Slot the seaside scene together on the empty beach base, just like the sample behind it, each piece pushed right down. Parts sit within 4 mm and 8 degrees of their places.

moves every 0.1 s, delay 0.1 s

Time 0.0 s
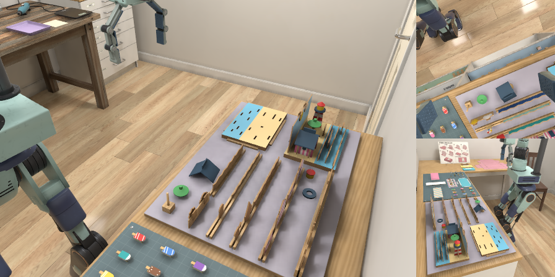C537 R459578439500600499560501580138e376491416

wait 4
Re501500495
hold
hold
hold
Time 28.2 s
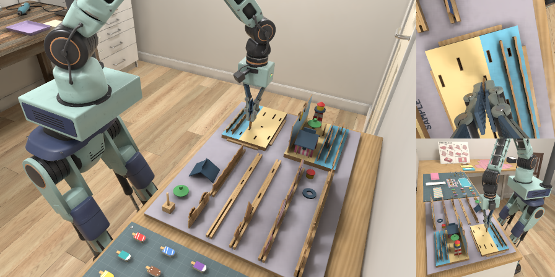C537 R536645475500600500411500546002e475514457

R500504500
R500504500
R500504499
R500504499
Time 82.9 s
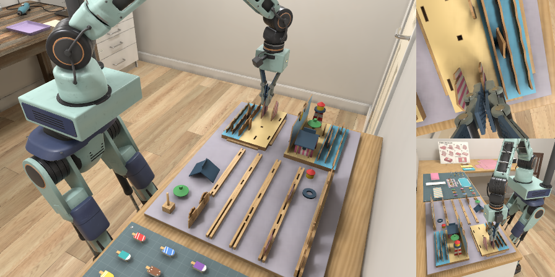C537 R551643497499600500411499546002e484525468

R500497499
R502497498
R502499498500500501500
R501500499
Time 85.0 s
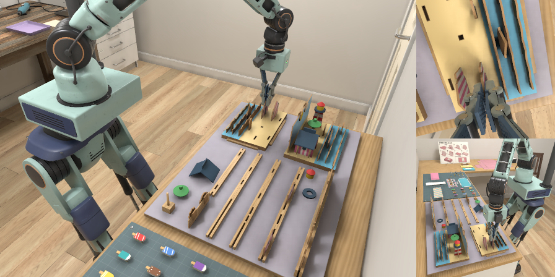C537 R551644497499600500411499546002e484525468

R500500500500500500510
hold
hold
hold
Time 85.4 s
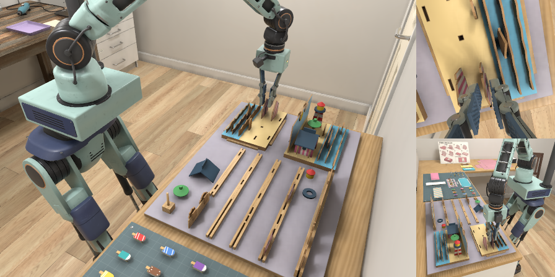C537 R551644497499600500411499546016e484525468

R501497500
R500488500
R500479497
R499475492
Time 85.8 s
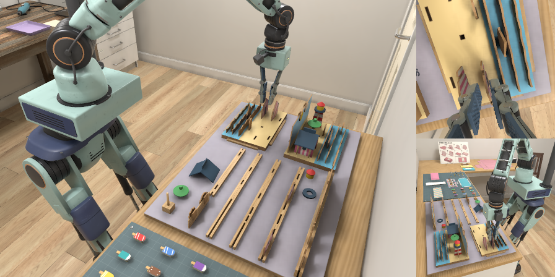C537 R551640497499600500411499546016e484524468

R501475483
R501479469
R502482455
R502486448
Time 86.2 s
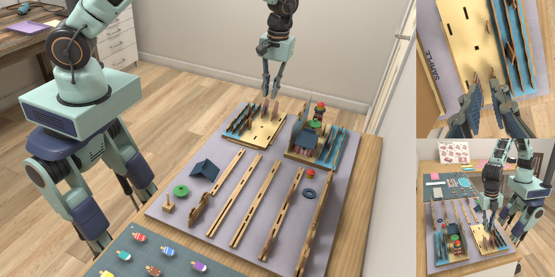C537 R551630487499600500411499546016e480519463

R502489447
R502491447
R502493446
R502495446
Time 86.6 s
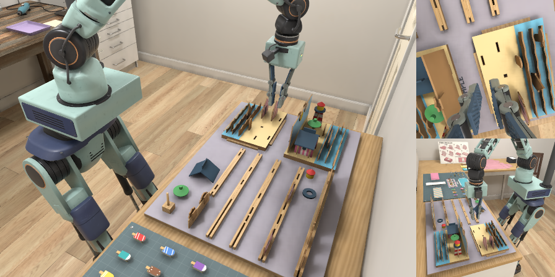C537 R552625463499600500411499546016e476515452

R502498446
R502502446
R502507446
R502510446
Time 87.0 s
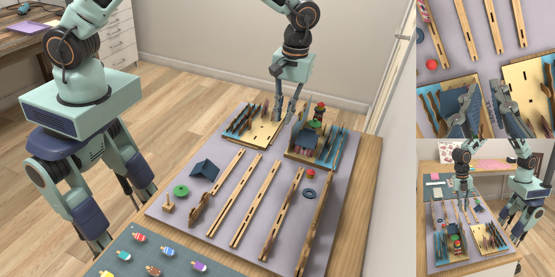C537 R553625440499600500411499546016e475515442

R502514447499500499500
R502517447
R501520449
R501523454
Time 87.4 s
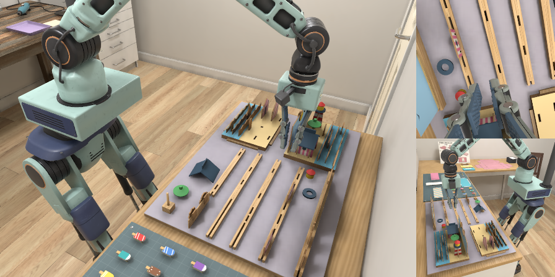C537 R553631417499600500411499546016e477520431

R501526461
R501527470
R501526478
R500524487
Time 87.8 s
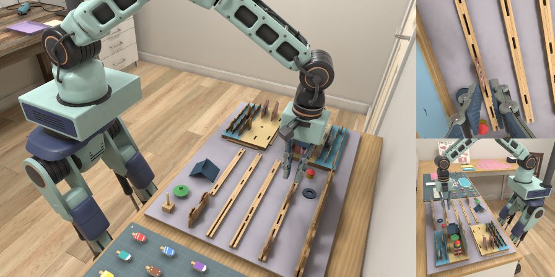C537 R553643401499600500411499546016e480528422

R500521494
R500516499
R500510500
hold
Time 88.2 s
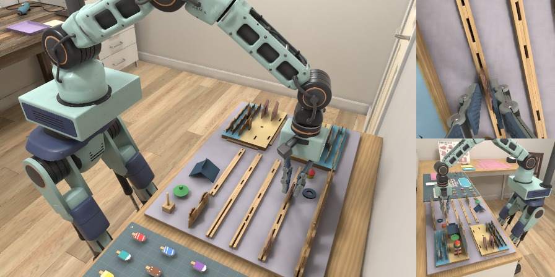C537 R554651399499600500411499546016e483534419

hold
R500500500
hold
R500500500500500500484
hold
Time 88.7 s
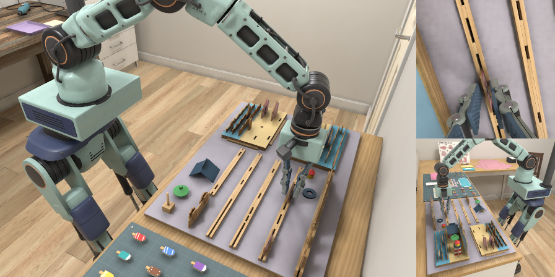C537 R553652399499600500411500546016e483534419

hold
hold
hold
hold
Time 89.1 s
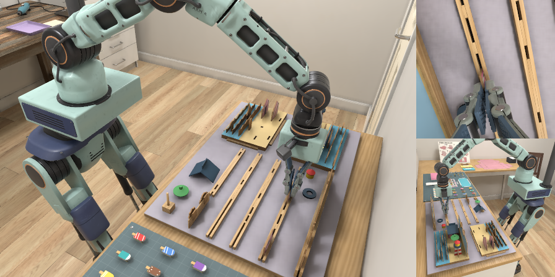C537 R553652399499600500411500546002e483534419

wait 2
R500498500
R500492500
R500486502
R501481506500498500500
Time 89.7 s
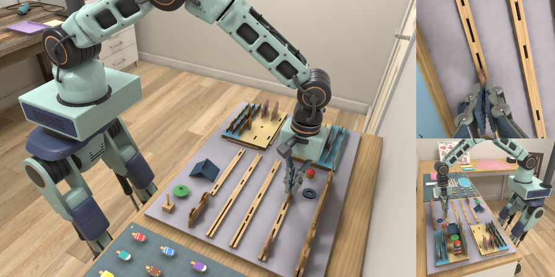C537 R553649399499600500411500546002e482533419

R501479514500494500500
R501477526500488500500
R501476535500484500500
R502475541500482500500
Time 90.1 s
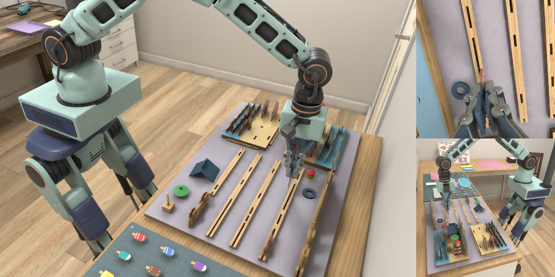C537 R554640407500600500406500534002e480528422

R502476543500481501500
R502476544500481501500
R502477544501481500500
R501477543501480500500
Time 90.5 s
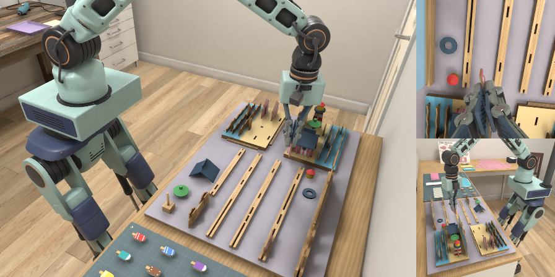C537 R555629426500600499400500507002e477521430

R501480542500481500500
R502482543500481500500
R502485544500481500500
R502489543500481500500
